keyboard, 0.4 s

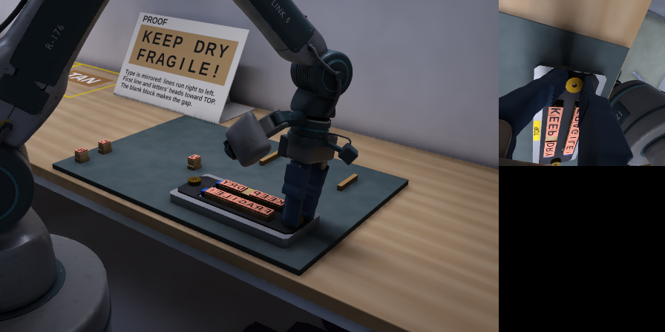R 81 475 841, -15 98 -16, -64 -22 -74, 23. Base. Camera 523, 1 41 91, 100 -1 0

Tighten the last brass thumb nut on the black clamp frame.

> a2 w8 k1 e48 x23
